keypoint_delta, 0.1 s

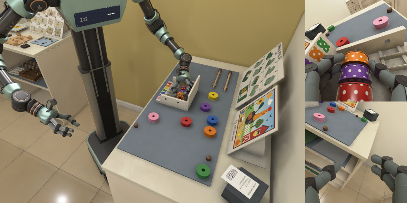R -349 657 581, 85 47 -21, -2 -37 -93, 56, tips 0 -37 145, 12 36 146, -12 37 147. L 161 720 893, -18 43 -88, -81 45 38, 47, tips 0 32 145, 12 -29 146, -12 -34 146. Base. Camera 782, 0 66 76, 100 0 0

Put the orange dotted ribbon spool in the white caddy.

R500500500t500500500i500500500m500500500 L500500500511494495489506506t500499500m500501500 B500500500
